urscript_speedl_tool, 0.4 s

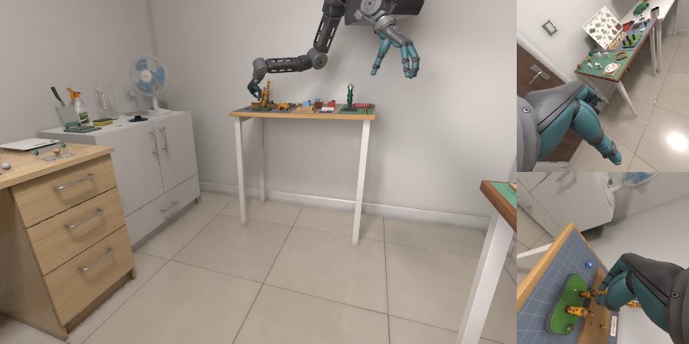R -6 156 1779, 37 81 45, -79 2 61, 1, tips 16 36 124, 16 59 125, 7 45 63, -10 43 56. L 411 24 926, -8 100 1, -58 -6 81, 96, tips 15 12 123, 21 -106 124, 4 -106 125, -13 -107 122. Base. Camera 1063, -1 34 94, 100 3 0

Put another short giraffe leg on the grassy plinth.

speedl(in_tool([0.065, -0.003, 0.040, -0.01, -0.32, 0.09]), a=5) # right
rq_move(255) # right
set_thumb([0.001, -0.007, 0.003]) # right
set_index([0.000, 0.000, 0.000]) # right
set_middle([0.000, 0.000, 0.003]) # right
set_ring([0.000, 0.000, 0.000]) # right
speedl(in_tool([0.000, 0.000, 0.000, 0.00, 0.00, 0.00]), a=5) # left
rq_move(0) # left
set_thumb([0.000, 0.000, 0.000]) # left
set_index([0.000, 0.000, 0.000]) # left
set_middle([0.000, 0.000, 0.000]) # left
set_ring([0.000, 0.000, 0.000]) # left
set_base([0.000, 0.000, 0.000])
